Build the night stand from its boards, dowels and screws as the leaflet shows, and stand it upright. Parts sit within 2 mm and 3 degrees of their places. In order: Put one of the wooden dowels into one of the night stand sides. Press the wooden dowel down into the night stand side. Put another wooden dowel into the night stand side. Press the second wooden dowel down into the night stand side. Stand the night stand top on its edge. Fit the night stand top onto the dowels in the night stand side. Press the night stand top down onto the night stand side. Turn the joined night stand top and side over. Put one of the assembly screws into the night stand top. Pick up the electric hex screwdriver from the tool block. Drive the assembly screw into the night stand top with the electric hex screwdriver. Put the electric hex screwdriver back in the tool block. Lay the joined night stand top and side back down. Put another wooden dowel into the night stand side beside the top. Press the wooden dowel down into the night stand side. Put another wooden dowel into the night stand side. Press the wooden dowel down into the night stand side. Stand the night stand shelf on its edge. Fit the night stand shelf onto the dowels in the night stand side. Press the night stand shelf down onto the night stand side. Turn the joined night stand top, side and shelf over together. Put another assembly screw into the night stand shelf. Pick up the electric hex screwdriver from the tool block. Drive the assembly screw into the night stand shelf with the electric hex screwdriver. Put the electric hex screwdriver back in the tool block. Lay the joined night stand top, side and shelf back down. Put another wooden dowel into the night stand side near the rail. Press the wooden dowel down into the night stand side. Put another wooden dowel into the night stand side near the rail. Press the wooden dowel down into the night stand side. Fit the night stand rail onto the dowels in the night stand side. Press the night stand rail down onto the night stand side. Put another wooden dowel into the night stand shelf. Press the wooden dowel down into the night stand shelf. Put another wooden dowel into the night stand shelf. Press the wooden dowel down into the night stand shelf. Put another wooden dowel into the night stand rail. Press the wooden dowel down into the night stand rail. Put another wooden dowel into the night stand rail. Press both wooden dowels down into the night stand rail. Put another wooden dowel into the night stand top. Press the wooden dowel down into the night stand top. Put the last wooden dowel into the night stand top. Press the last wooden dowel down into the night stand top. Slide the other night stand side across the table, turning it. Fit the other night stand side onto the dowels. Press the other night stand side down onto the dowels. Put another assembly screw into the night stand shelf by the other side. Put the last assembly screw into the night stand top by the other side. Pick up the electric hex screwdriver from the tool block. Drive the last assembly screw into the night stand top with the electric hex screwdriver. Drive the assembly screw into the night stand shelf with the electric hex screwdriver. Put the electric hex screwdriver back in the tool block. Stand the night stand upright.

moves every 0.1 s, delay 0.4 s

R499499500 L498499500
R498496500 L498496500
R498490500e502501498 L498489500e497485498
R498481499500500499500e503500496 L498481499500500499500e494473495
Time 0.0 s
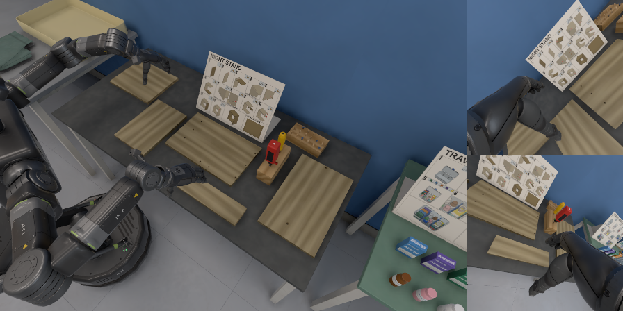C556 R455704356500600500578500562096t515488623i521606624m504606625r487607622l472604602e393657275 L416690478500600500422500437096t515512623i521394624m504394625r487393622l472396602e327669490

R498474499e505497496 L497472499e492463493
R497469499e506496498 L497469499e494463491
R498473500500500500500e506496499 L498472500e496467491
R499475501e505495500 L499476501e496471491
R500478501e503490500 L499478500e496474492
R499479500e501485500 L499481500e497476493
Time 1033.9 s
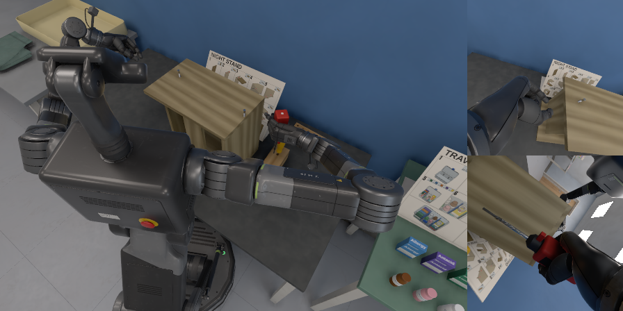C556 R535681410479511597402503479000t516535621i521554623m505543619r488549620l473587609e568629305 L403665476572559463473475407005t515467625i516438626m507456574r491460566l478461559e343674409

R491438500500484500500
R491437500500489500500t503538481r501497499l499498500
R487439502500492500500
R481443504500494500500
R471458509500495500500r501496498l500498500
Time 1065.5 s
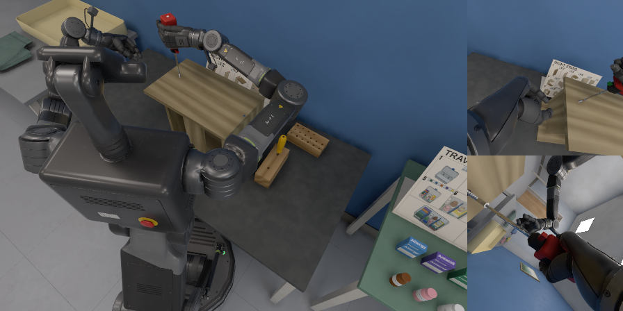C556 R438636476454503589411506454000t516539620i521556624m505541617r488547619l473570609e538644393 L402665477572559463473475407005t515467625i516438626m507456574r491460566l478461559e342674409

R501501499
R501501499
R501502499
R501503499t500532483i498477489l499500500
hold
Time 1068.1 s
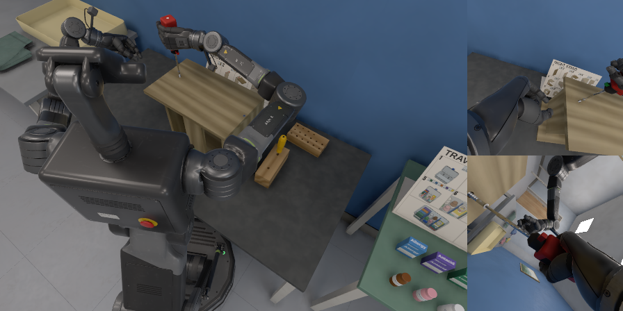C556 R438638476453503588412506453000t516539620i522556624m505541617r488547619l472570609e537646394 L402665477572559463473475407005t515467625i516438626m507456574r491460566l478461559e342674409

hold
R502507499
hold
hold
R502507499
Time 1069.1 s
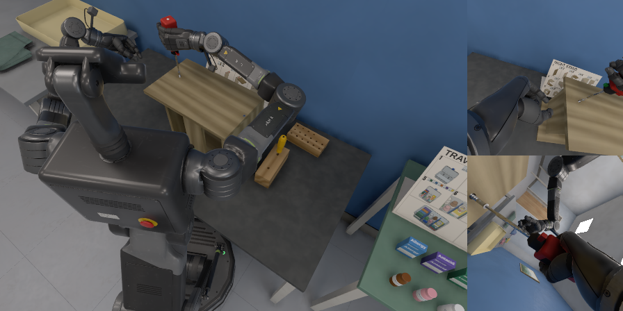C556 R438638476453503588412506453000t516539620i522556624m505541617r489547619l473569609e537647394 L402665477572559463473475407005t515467625i516438626m507456574r491460566l478461559e342674409

R502507499
hold
Rt501531484l499500500
R502507499
hold
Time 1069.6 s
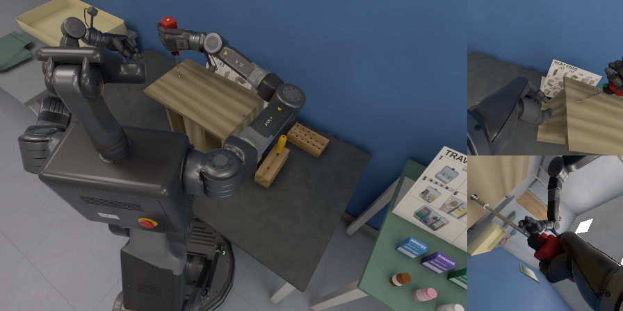C556 R438639476453503588412506453000t516539620i522556624m505541617r489547619l473569609e537648394 L402665477572559463473475407005t515467625i516438626m507456574r491460566l478461559e342674409

hold
hold
R503506499
hold
Ri497478491l501499500
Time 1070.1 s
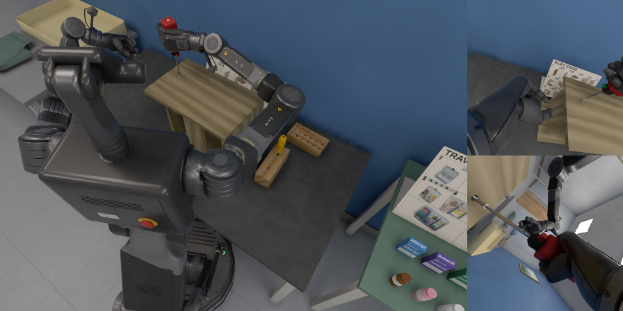C556 R438639476453503588412506453000t516539620i522556624m505541617r489547619l472570609e537648394 L402665477572559463473475407005t515467625i516438626m507456574r491460566l478461559e342674409

hold
Ri497477490
Ri498476489
Ri498478490
hold
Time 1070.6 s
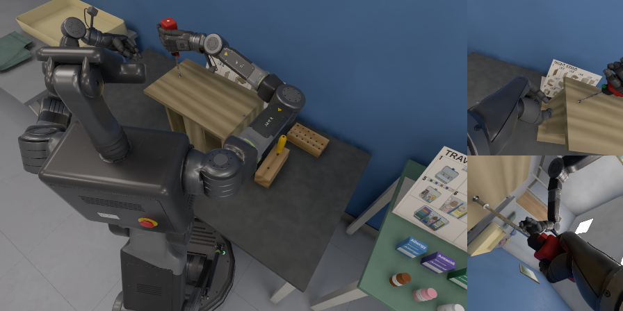C556 R438640476452503588412506452000t516539620i522556624m505541617r489547619l472569609e537648393 L402665477572559463473475407005t515467625i516438626m507456574r491460566l478461559e342674409

Ri498481492l501499500
hold
R502503499i498478491
R501503499499502500500i499477490
R501502499
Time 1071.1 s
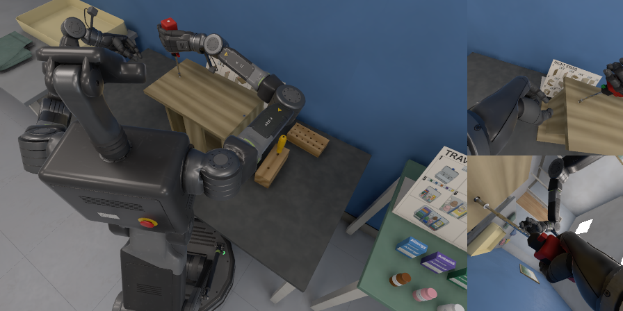C556 R438640476452503588412506452000t516539620i522554623m505541617r489547619l472569609e537649393 L402665477572559463473475407005t515467625i516438626m507456574r491460566l478461559e342674409

hold
hold
Ri499478491
hold
hold
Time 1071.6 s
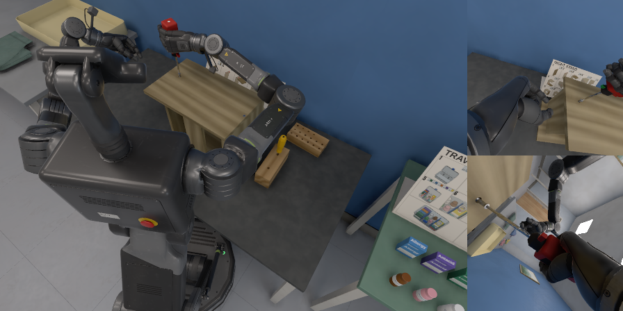C556 R438641476452503588413506452000t516540620i520555623m505541617r488547619l473568609e537649393 L402665477572559463473475407005t515467625i516438626m507456574r491460566l478461559e342674409

hold
hold
hold
hold
hold
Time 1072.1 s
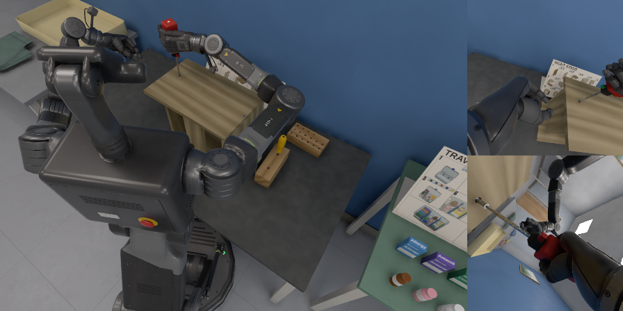C556 R438641476452503588413506452000t516539620i521556624m505541617r488547619l473568609e537649393 L402665477572559463473475407005t515467625i516438626m507456574r491460566l478461559e342674409

hold
hold
R502502499
hold
hold
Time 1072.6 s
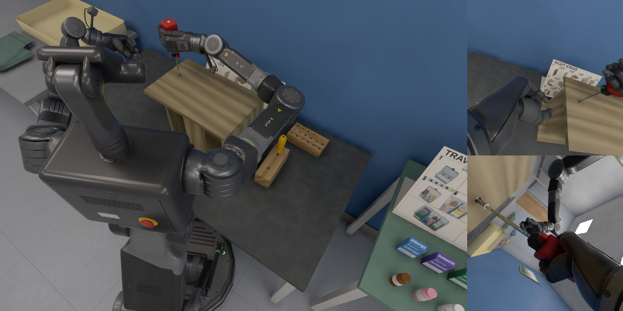C556 R438641476452503588413506452000t516539620i521556624m505541617r488547619l473568609e537649393 L402665477572559463473475407005t515467625i516438626m507456574r491460566l478461559e342674409

R502503499
hold
R502504499
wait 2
R502505499
hold
R502506499
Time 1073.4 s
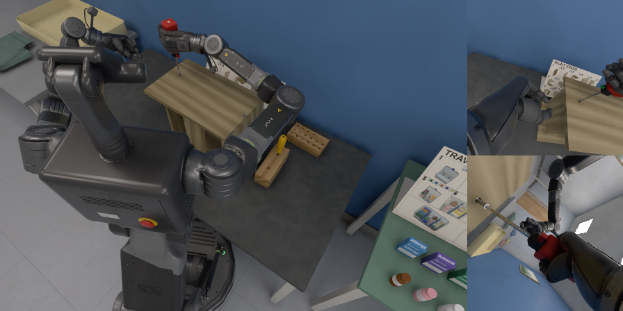C556 R438641476452503588412506452000t516539620i521556624m505541617r488547619l473568609e537649393 L402665477572559463473475407005t515467625i516438626m507456574r491460566l478461559e342674409

hold
hold
R502507499i498475489l499500500
Ri498479491
R502507499
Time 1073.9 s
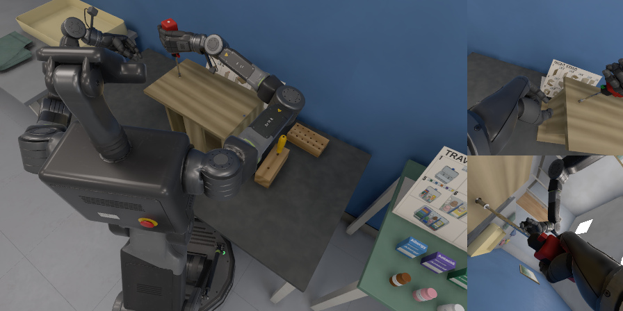C556 R438641476452503588413506452000t516539620i521556624m505541617r488547619l473568609e537649393 L402665477572559463473475407005t515467625i516438626m507456574r491460566l478461559e342674409

Ri499478491l501499500
R501507499i498477490r500496498
R502507499
R502507499
R502508499i498480492r501498499
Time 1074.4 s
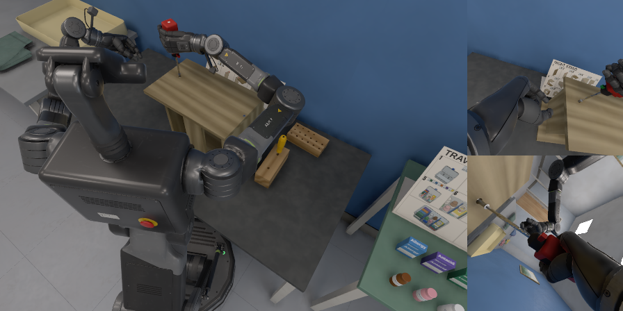C556 R438641476452503588413506452000t516540620i521555623m505541617r488547619l471568609e537650393 L402665477572559463473475407005t515467625i516438626m507456574r491460566l478461559e342674409

hold
hold
R502508500i497476489
Ri498480492
R502508499i497477490
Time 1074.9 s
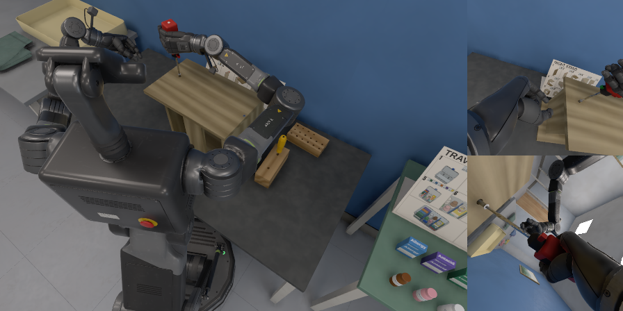C556 R438641476452503587413506452000t516539620i522555623m505541617r488546619l472568609e537650393 L402665477572559463473475407005t515467625i516438626m507456574r491460566l478461559e342674409

R502508499
hold
R502508500i498480492l501499500
hold
R503508500
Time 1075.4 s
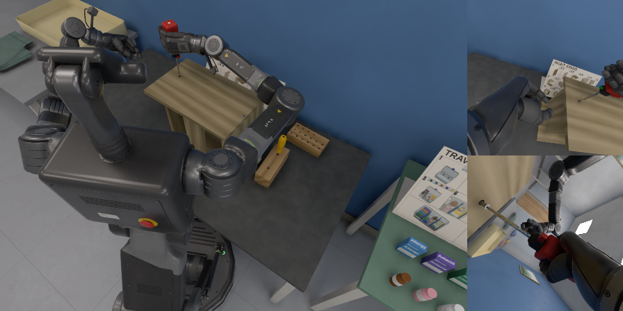C556 R438642476451503587413506451000t516540620i519555623m505541617r489546619l472568609e537650393 L402665477572559463473475407005t515467625i516438626m507456574r491460566l478461559e342674409

R503509500
hold
R503509499
hold
R503509500
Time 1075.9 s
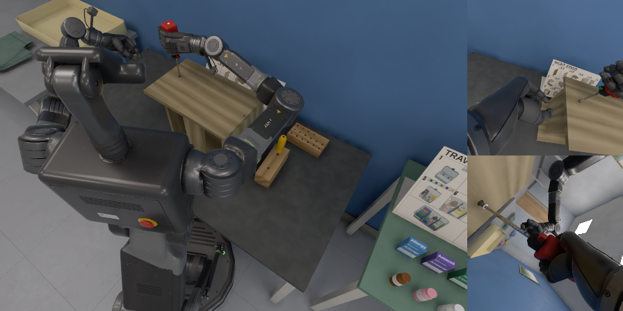C556 R437642476451503587413505451000t516539620i523555624m505541617r489547619l472567609e536651393 L402665477572559463473475407005t515467625i516438626m507456574r491460566l478461559e342674409

R503509500
hold
R503509500
R503509500
hold
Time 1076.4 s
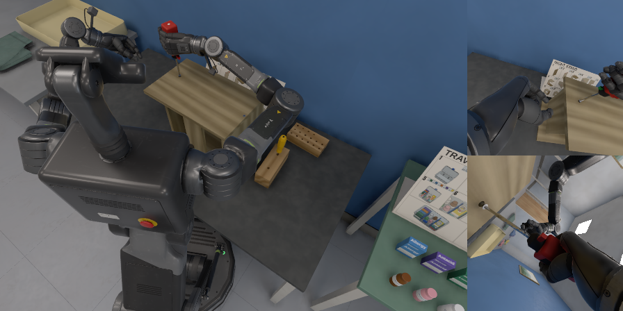C556 R437643476451503587413505451000t516539620i524555624m505541617r489547619l472567609e536652393 L402665477572559463473475407005t515467625i516438626m507456574r491460566l478461559e342674409

R503509500
hold
R503509500l502499500
hold
R504509500
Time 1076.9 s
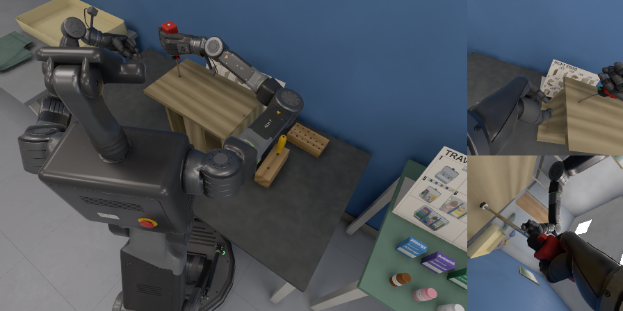C556 R437643476451503587413505451000t516539620i524556624m505541617r489547619l472567609e536652393 L402665477572559463473475407005t515467625i516438626m507456574r491460566l478461559e342674409

hold
R504509500l500501500
R503509500
hold
R503509500
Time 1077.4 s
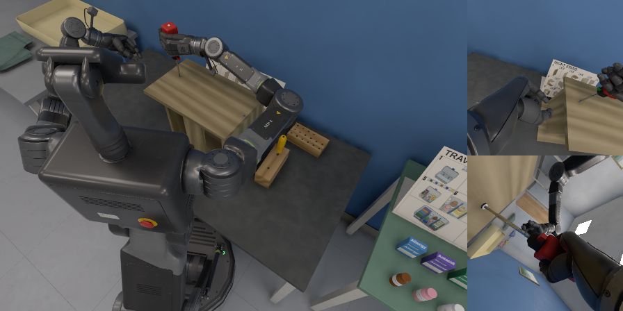C556 R437644476451503587413505451000t516539620i524556624m505541617r489547619l474567609e536652393 L402665477572559463473475407005t515467625i516438626m507456574r491460566l478461559e342674409

hold
R503509500
hold
hold
hold
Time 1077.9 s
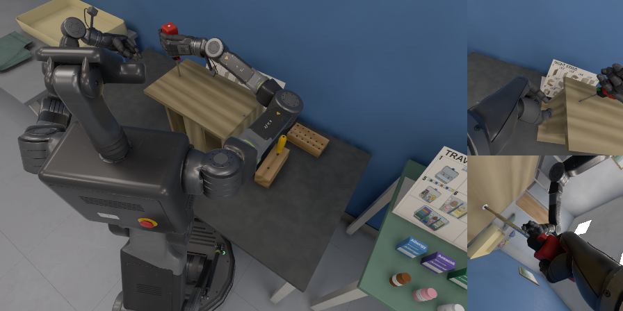C556 R437644476450503587413505450000t516539620i524556624m505541617r489547619l473568609e536653393 L402665477572559463473475407005t515467625i516438626m507456574r491460566l478461559e342674409

hold
Rt502531484i496479491
hold
hold
Ri499476489
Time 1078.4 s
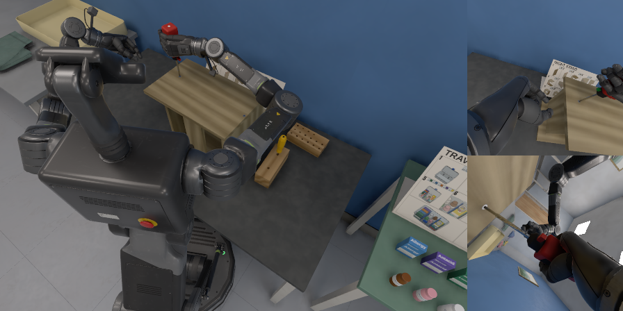C556 R437644475450502586414505450000t516539620i524556624m505541617r489547619l473568609e536654393 L402665477572559463473475407005t515467625i516438626m507456574r491460566l478461559e342674409

hold
Ri499479491l499500500
Ri499481493
hold
hold
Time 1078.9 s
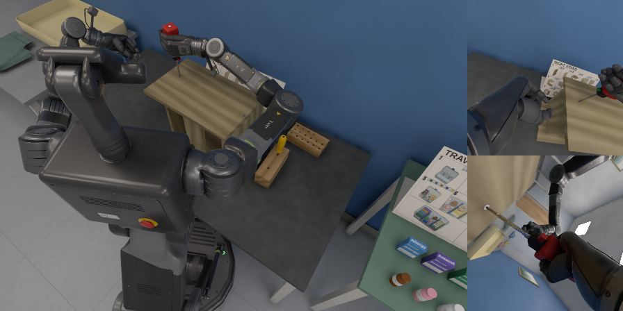C556 R438644475450503586414506449000t516540620i520555623m505541617r488547619l473568609e536653393 L402665477572559463473475407005t515467625i516438626m507456574r491460566l478461559e343674409

R504509501l501499500
hold
R503506500
R501500499
R500496498499504500500
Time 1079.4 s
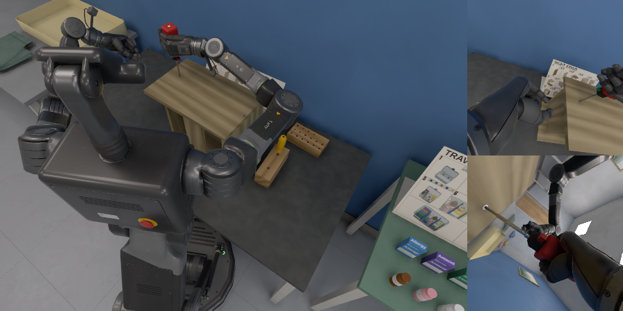C556 R437644475450503586414506450000t516540620i523556624m505541617r489547619l472568609e536653393 L402665477572559463473475407005t515467625i516438626m507456574r491460566l478461559e342674409

R501495498499502500500
R502493498499501500500i497477490r500498499l501499500
R502491498
R501488497499503500500i497475489
R501484497
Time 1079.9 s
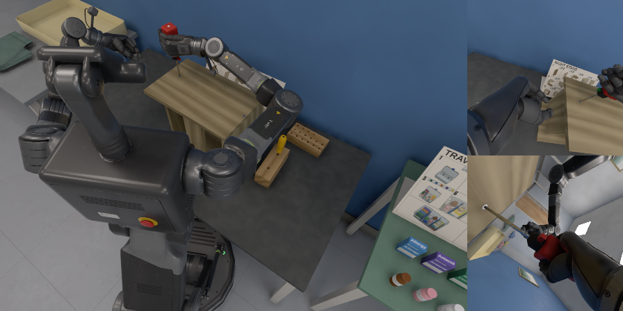C556 R437644476449503586414506449000t516539620i523556624m505541617r489547619l472568609e536653393 L402665477572559463473475407005t515467625i516438626m507456574r491460566l478461559e342674409

R502479497t505536478i499475488m500501502r500499500l500498500
R503477496
R512484491498501499500
R529486481498499500500i499477489m500499499r500498499l500498500
R545490470499498500500
